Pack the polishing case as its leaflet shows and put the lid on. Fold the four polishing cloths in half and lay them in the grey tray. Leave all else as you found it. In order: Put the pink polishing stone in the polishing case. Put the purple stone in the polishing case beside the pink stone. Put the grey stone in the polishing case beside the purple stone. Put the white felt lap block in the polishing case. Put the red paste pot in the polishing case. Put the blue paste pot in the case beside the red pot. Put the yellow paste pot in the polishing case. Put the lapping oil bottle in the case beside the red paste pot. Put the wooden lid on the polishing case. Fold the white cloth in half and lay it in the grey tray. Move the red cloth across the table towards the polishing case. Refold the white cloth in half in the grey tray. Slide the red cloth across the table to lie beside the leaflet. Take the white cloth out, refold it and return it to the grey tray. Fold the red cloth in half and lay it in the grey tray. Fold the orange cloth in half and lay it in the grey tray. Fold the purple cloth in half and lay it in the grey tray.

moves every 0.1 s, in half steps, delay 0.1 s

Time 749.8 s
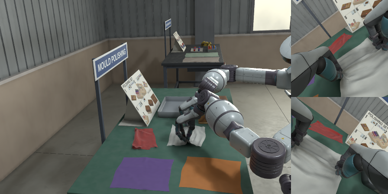C518 R550674642500600500402499521000t521547655i532562655m506560655e637627736 L542674594499600500598501479000t520453654i525435655m506440653e602642480

R500474500 L499472502
R500474500e498482499 L499474502
R500474500e498482499 L499476502
R500478500e500486500 L498480499
R500484500e500492500 L498484499
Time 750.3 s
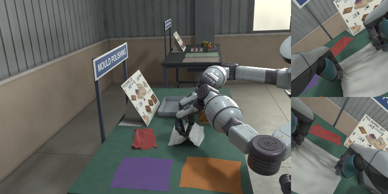C518 R550667641499600500402499521000t521547655i532562655m506560655e637623736 L542667595499600500598501479000t520453654i525435655m506439653e601639481

R500488500 L498488499
hold
L500498500
hold
hold
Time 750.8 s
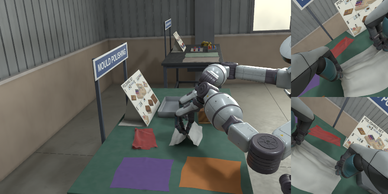C518 R551665641500600500402500521000t521547655i532562655m506560655e637622736 L541665595499600500598501479000t519453654i525435655m506439654e600638481

hold
hold
hold
hold
hold
hold
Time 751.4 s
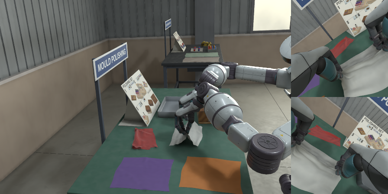C518 R551665641500600500402500521000t521547655i532562655m506560655e637622736 L541665595499600500598501479000t519452654i525435655m506439654e600638481

hold
hold
hold
hold
hold
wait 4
